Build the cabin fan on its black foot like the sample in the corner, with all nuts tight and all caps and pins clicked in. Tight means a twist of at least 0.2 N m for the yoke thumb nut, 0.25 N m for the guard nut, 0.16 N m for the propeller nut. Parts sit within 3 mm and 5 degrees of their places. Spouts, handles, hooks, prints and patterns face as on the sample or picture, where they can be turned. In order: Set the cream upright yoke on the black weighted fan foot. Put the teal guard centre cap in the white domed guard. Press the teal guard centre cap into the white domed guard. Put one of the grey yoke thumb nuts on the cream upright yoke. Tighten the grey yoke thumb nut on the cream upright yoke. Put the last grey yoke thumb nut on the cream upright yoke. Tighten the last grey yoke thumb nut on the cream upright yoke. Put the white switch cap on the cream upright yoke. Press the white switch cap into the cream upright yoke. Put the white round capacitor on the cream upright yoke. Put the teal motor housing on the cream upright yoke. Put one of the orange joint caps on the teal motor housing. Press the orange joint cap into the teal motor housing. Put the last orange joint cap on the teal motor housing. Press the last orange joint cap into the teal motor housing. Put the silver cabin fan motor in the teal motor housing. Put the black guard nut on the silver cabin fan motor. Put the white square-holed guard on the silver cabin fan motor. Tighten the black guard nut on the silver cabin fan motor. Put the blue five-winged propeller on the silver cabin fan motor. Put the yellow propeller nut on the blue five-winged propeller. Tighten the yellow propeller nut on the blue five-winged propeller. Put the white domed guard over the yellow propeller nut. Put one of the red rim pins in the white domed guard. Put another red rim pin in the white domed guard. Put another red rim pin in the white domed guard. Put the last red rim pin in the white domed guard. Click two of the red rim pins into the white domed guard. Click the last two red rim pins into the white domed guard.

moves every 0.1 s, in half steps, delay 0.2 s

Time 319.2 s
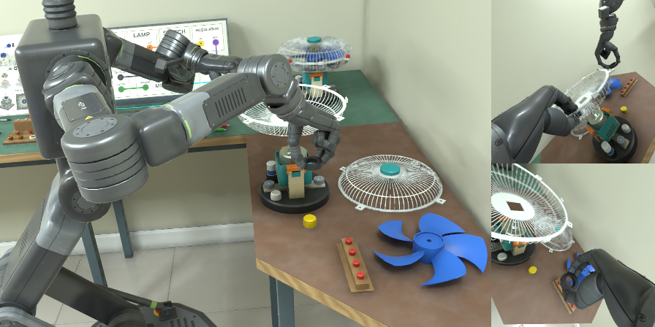C528 R525617470500600500587500549033t515522624i523570625m507569625r490543556l478542551e448575403 L492611541549584476425555538000t515458623i523449625m506447625r490457556l478458551e442624630

L499528502499494493500
L499540502
L499550502t507457471m498525482e467524509
L498554504
L498550504
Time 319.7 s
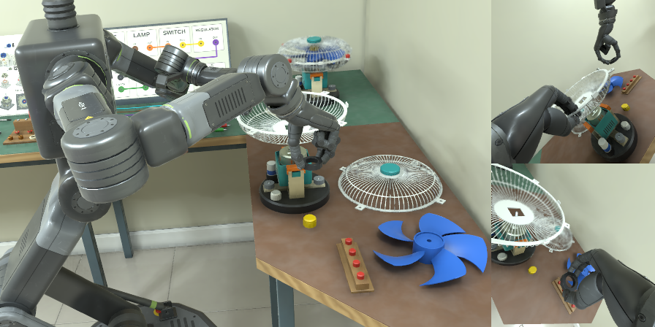C528 R525617470500600500587500549033t515522624i523570625m507569625r490543556l478542551e448575403 L492621540553582477426557535000t515458623i523449625m506447625r490457556l478458551e435630631

L497538501
L499524502
L499510502
hold
hold
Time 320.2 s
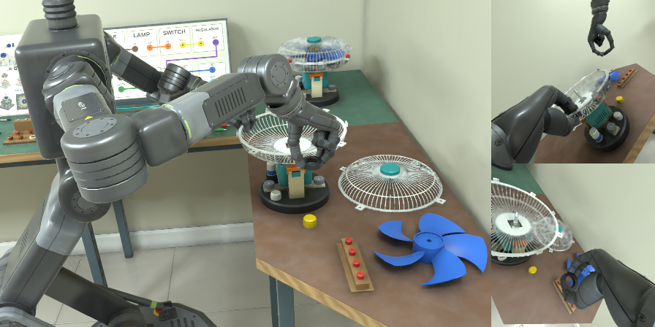C528 R525617470500600500587500549033t515522624i523570625m507569625r490543556l478542551e448575403 L492630541552582477426557535000t514458623i523449625m506447625r490457556l478458551e429634632

L500496500
L501494498500500500500
L504492497502500505500
L505492498503498508500
L505494498503498508500
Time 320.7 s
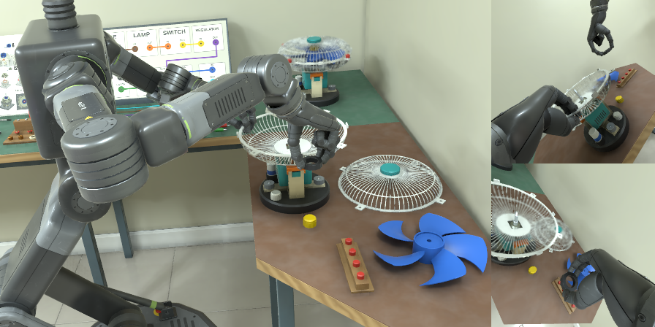C528 R525617470500600500587500549033t515522624i523570625m507569625r490543556l478542551e448575403 L493630540551583478425555536000t514458623i523449625m506447625r490457556l478458551e431633631

L503494499
L500500500t507458471i494523487m498526481
L499504502500500500500
L496506503
L494502504
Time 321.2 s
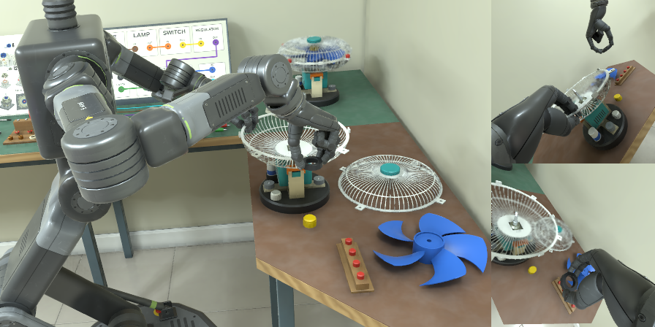C528 R525617470500600500587500549033t515522624i523570625m507569625r490543556l478542551e448575403 L493630539547586480422551536000t514458623i523449625m506447624r490457556l478458551e434632629

L492502503
L494502504
L494502504497500496500
L496504505496500494500
L496506503497500492500
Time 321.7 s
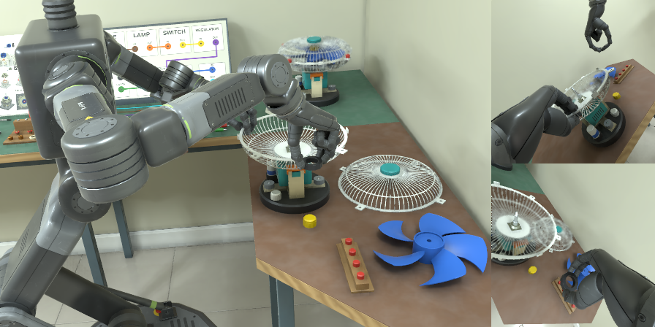C528 R525617470500600500587500549033t515522624i523570625m507569625r490543556l478542551e448575403 L492631540548586480422552536000t514458623i523449625m506447624r490457556l478458551e432633630

L495508502497500492500
L496506503496500494500
L496504503496500494500
hold
hold
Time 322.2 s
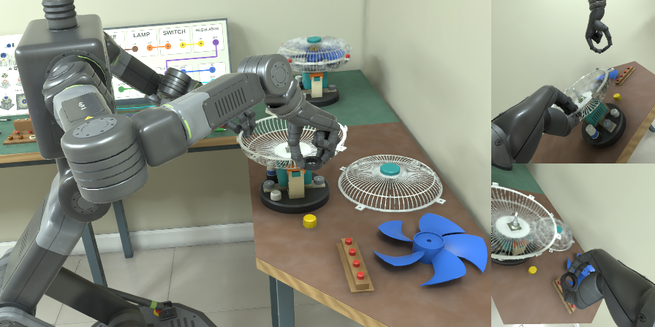C528 R525617470500600500587500549033t515522624i523570625m507569625r490543556l478542551e448575403 L492633540552582478425557534000t514458623i523449625m506447624r490457556l478458551e428636631

L499498502
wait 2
R498498513500498500500 L499498502500500500500t503476489i497512494m499515491
R495496529500494500500 Lt500501500i500501500m500501500
R492494554500488500500 Li500499500m500499500
R491492575500482500500 Lt500501500i499499500m500498500
R489492592500478500500 L498488504t500500499i499498499m500498499
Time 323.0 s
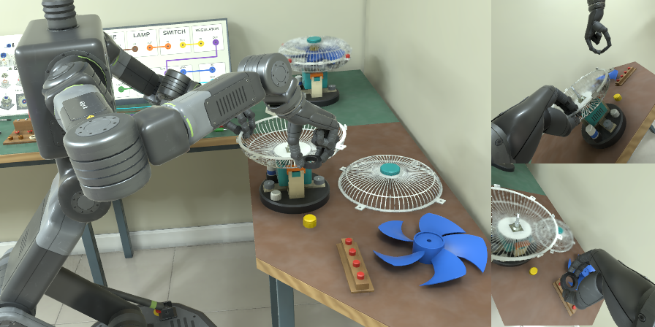C528 R524617474500600500586500552033t515522624i523570625m507569625r490543556l478542551e452574405 L492633540552582478425557535000t515461624i524448625m506446625r490457556l478458551e427636631

R489492603501476498500 L499474502t500502500i500498500m500498500e520486500
R487494607501476498500 L499450502t500509501i500490500m500492500r500502504l501502502
R486494609500476500500e565470555 L500432504502500501500t500517500i500484500m500486500r500501503l500501503
R487498607502474501500e562470560 L508430517506506507500t501520500i500485500m500486500r500502507l501502505
R487498607503474499500 L515438534510514516500t500510500r500501504l500501503
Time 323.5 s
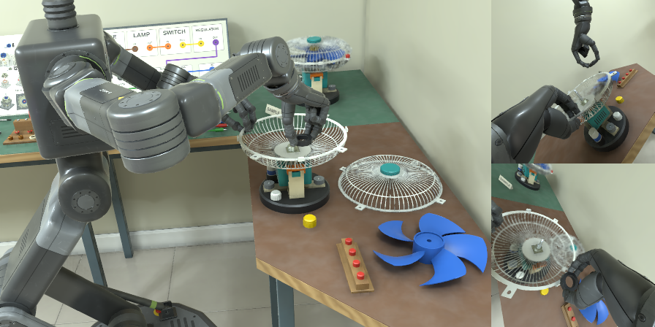C528 R522616499501600500573500568033t515522624i523570625m507569625r490543556l478542551e468568416 L492626540552582478425557534013t515467624i524440625m506439625r490458558l478459552e433632631

R486506600500476500500 L526452561516522523500t500502500r500500504
R488508585500480500500 L533460584518528526500r500500502l500500502
R492512558501486498500 L538470598519528529500r500500502
R494512532501492498500 L540476598519528529500r500500502
R497508512 L540486598519530529500r500500502l500500501
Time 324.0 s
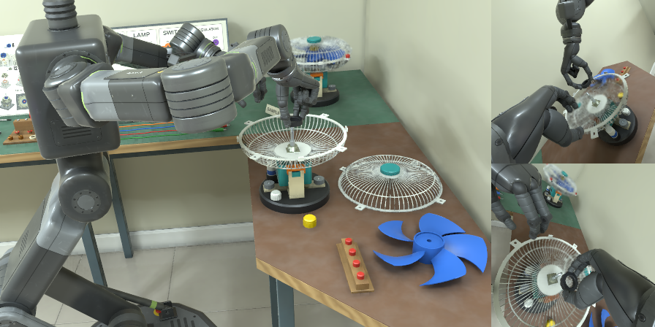C528 R520617524500600500558500582033t515522624i523570625m507569625r490543556l478542551e481564430 L498613554534592482425538554037t515480624i524428625m506427625r490459564l478460557e438608645

R497502501 L540494594519530529500r500501501
R498498499502500501500 L536502588518528526500l501500501
R498498499 L529510574516524523500
L519516553512518517500
L509516528508512511500l500501501
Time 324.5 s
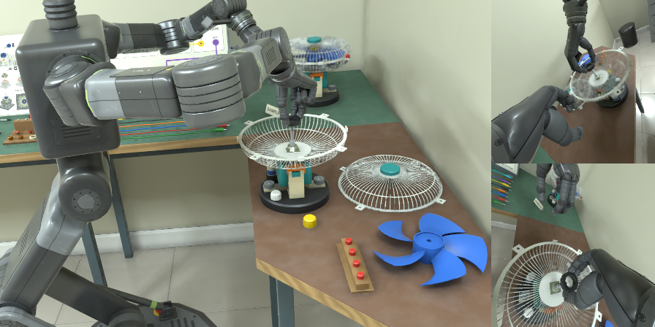C528 R520619527500600501556499583033t515522624i523570625m507569625r490543556l478542551e482565431 L509612579507600494435509576037t515479624i524428625m506427625r490460566l479460559e439596649

L502510510
hold
hold
hold
hold
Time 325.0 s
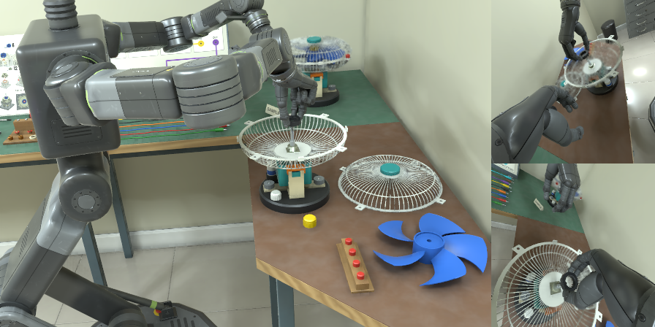C528 R520619527500600501556499583033t515522624i523570625m507569625r490543556l478542551e482565431 L511615585500600499441501580037t515479624i524428625m506427625r490460566l479461560e440595648

hold
hold
L496498498
hold
L498498499
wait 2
R496506500
R494520499499500497500
R496538500
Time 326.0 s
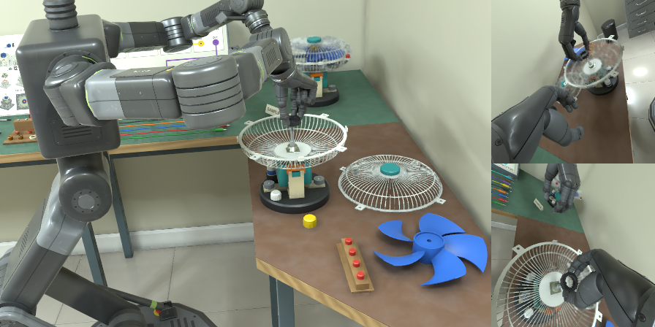C528 R520619527500600501556499583033t515522624i523570625m507569625r490543556l478542551e482565431 L511615585500600499441501580037t515479624i524428625m506427625r490460566l479461560e440596648

R498548499
R498544499
R498532499
R497514501
hold
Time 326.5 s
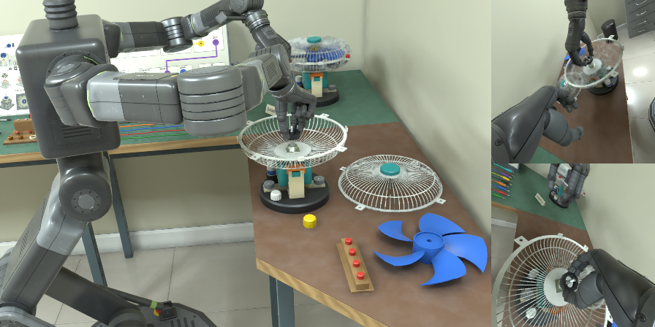C528 R519629527501600500556499583033t515522624i523570625m507569625r490543556l478542551e483570432 L511615585500600499441501580037t515479624i524428625m506427625r490460566l479461560e440596648

R497498501
hold
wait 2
R500502500503500499500
R500506500
R498508499502500501500e502496501
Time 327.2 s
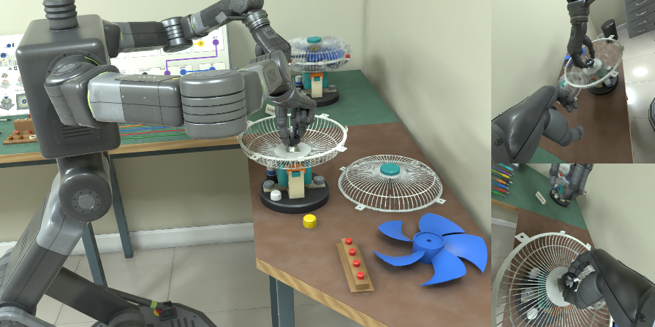C528 R519631527501600501556499583033t515522624i523570625m507569625r490543556l478542551e483570432 L511615585500600499441501580037t515479624i524428625m506427625r490460566l479461560e440596648

R498508499e500498500
R498508499e500502500
R498510499
R498508499
L497500501502500501500
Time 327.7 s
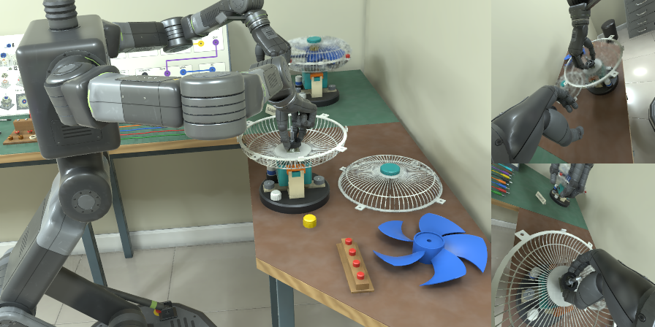C528 R520634527501600502556498583033t515522624i523570625m507569625r490543556l478542551e483571432 L511615585500600499441501580037t515479624i524428625m506427625r490460566l479461560e440595648

R497500501
hold
hold
R497500501499534502500t503518496m499492497e505512504
R497500501497568501500t503519495i500491498m499491497
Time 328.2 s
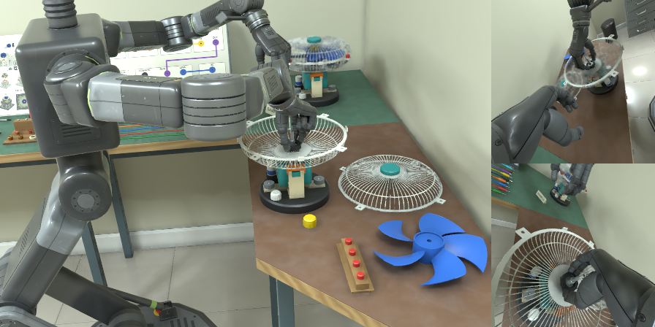C528 R520635527501600502556498583033t516522624i523570625m507569625r490543556l478542551e483571432 L511615585500600500441500580037t515479624i524428625m506427625r490460566l479461560e440595648

R497498501497588501500
R497498501500600500500
R499500502500610500500
R499498502498614499500e543500600
R497498501498616499500
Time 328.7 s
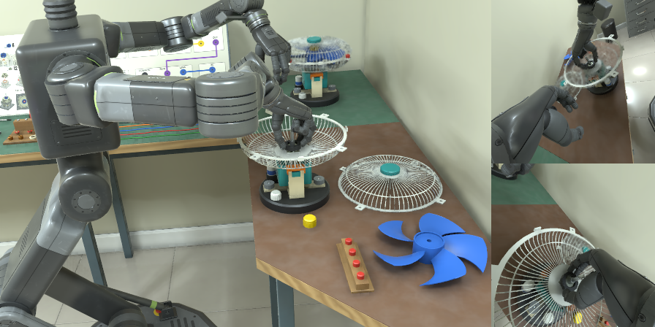C528 R520635527500600501598500520032t516522624i525570625m506569625r490543556l478542551e490574443 L511615585500600500441500580037t515479624i524428625m506427625r490460566l479461560e441595648

R497498501498616499500e530492609
R497500501497616501500e519462613
R497500501497616501500e509438611
R497500501498616499500e497432605
R497498501498614499500e489440592
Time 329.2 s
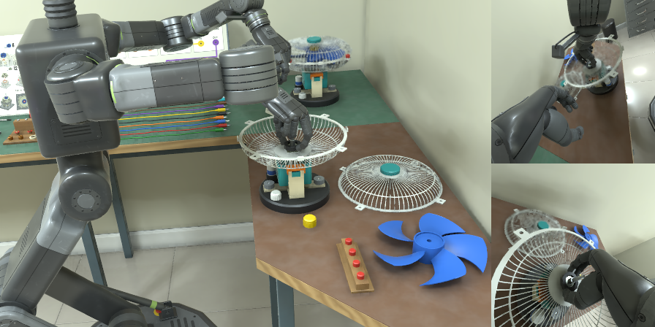C528 R520635527500600500567500426032t516522624i525570625m506569625r490543556l478542551e497567470 L511615585500600500441500580037t515479624i524428625m506427625r490460566l479461560e440595648

R498498499499614502500e487458578
R500498500500616500500
R500498500500614500500e501520531
R498498499502614501500i498490498
R499498497502616501500
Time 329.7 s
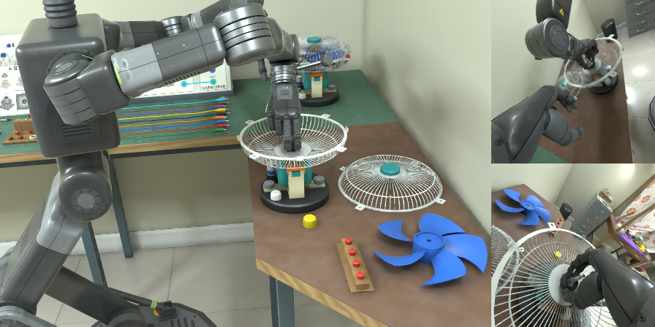C528 R520635527500600499471499404032t516522624i525570625m506569625r490543556l478542551e496561487 L511615585500600500441500580037t515479624i524428625m506427625r490460566l479461560e440595648

R499498497502614501500
R499498497500614500500
R498498499500614500500
R498498499500614500500
R499498497500614500500
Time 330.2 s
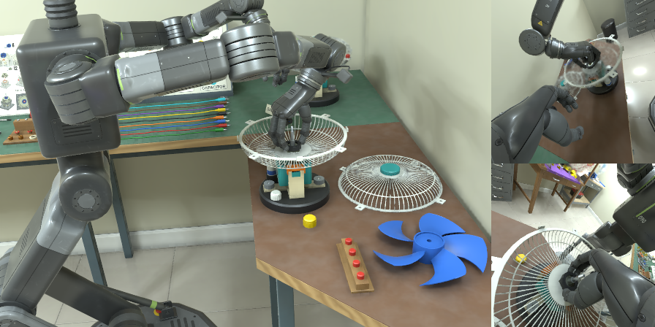C528 R520635527500600499403499476032t516522624i524570625m506569625r490543556l478542551e498567479 L511615585500600500441500580037t515479624i524428625m506427625r490460566l479461560e440595648

R499498497500596500500
R499498497502554501500
R498498499t501519496
R497498501501502498500
hold
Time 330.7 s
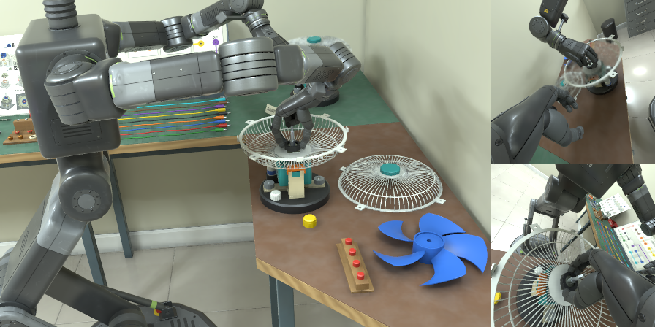C528 R520635527499600500408499540032t516522624i524570625m506569625r490543556l478542551e497568465 L511615585500600500441500580037t515479624i524428625m506427625r490460566l479461560e440595648

hold
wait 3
R497498496
hold
hold
Rt501516496i499491498m500493498
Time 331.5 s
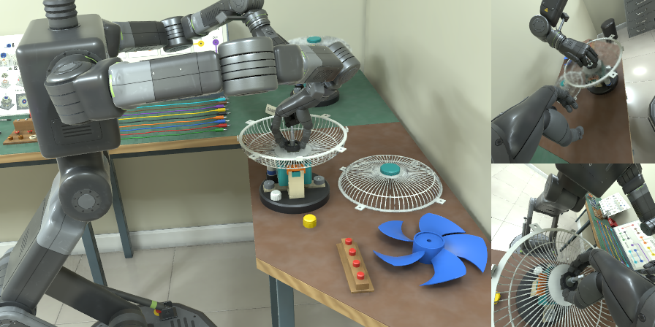C528 R520635527500600500408499540032t516522624i524570625m506569625r490543556l478542551e496567464 L511615585500600500441500580037t515479624i524428625m506427625r490460566l479461560e440595648

R496498498500492500500t500507499i499496499m500497499
R496500498500454500500t500499500i500501500m500501500
R498500499500412500500t500499500i500501500
R497500501500392500500t500499500i500502500m500502500
R497498501500386500500t500498500i500502500m500502500e500492584
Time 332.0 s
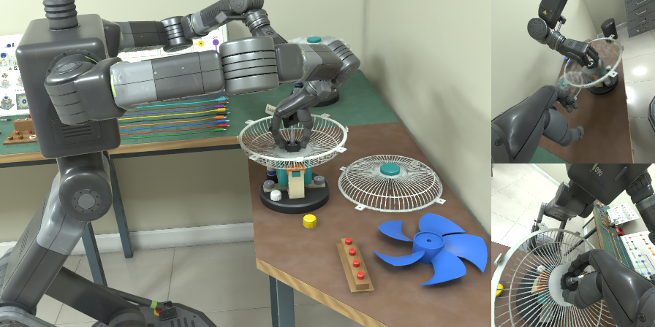C528 R519635526500600500400500509036t516521624i524571625m506571625r490543556l478542551e498569472 L511615585500600500441500580037t515479624i524428625m506427625r490460566l479461560e440595648

R498496499498386499500t500496500i500505500m500505500
R498496499499386497500r500499502l500499501
R496498498500386500500t499498500r500498506l501498505
R498498499500386500500m501501500r500498504l500498504
R499498497500388500500r500498506l501499506
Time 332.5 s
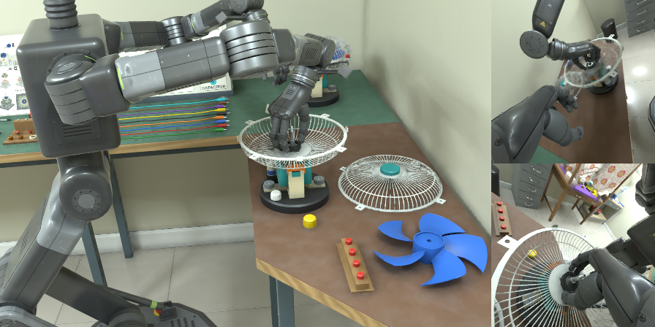C528 R519635527500600500441500419045t516517624i524576625m506576625r490542558l478541553e497565486 L511615585500600500441500580037t515479624i524428625m506427625r490460566l479461560e440595648

R499498497500388500500r500499505e493464486
R499498497500386500500l501500504
R498498499500386500500r500500502
R497498496500388500500
R499498497500386500500e491470436
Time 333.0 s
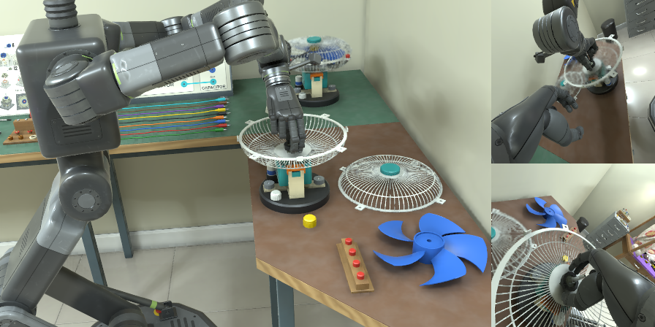C528 R520635527500600499539499408045t515517624i524577625m507576625r490540565l479539559e495556481 L511615585500600500441500580037t515479624i524428625m506427625r490460566l479461560e440595648

R499498497502386501500
R498498499502386501500
R498498499501388498500e480490402
R498498499501388498500e478514392
R497498496500386500500
